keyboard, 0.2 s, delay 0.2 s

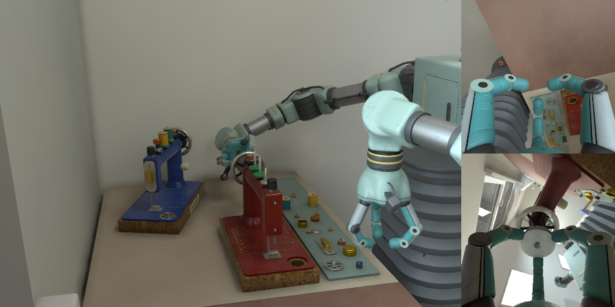R 25 433 1359, 18 1 -98, 98 -4 18, 46, tips 0 -32 137, 27 15 133, -26 15 132. L 258 433 845, 0 100 0, -92 0 -40, 33, tips 0 24 133, 21 -12 132, -21 -12 132. Base. Camera 600, -1 29 96, 100 3 0

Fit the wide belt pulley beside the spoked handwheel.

R> x14 middle -1 0 1
